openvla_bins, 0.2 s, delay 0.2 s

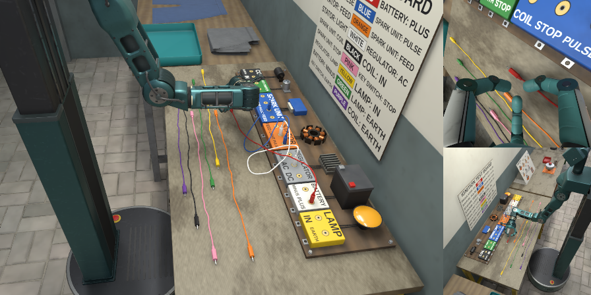R 43 -157 1282, -12 28 95, 13 95 -27, 24, tips 0 -20 137, 17 10 137, -18 10 136. Base. Camera 755, 3 -76 -65

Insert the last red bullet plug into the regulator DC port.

126 133 142 128 128 128 41 128 128 128 128 128 128 128 128 128 128 128 128
